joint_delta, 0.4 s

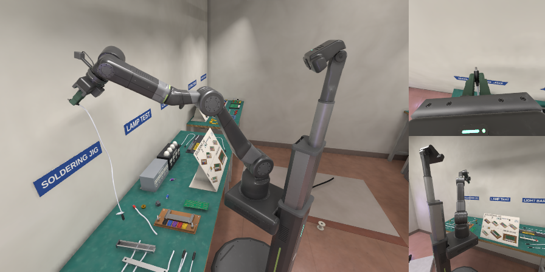R joints -62 44 15 -16 73 18, 525 603 1465, 57 51 -64, 66 -75 0, 10. Torso joints 528. Base. Camera -329 799 1666, 62 -65 -43, -73 -69 -1

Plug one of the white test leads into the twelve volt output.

R504487523498491504490 B500500500
